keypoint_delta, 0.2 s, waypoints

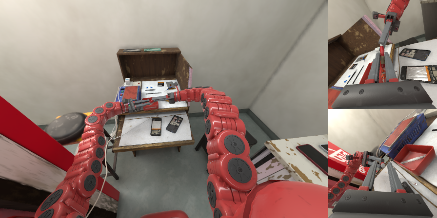R -62 450 583, -96 25 10, 26 75 61, 31. L -106 465 573, 88 13 45, 36 41 -84, 12. Camera 635, 0 68 74, 100 0 0

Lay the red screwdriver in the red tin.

R501500499502507505497495496 L500500500499498504502502496
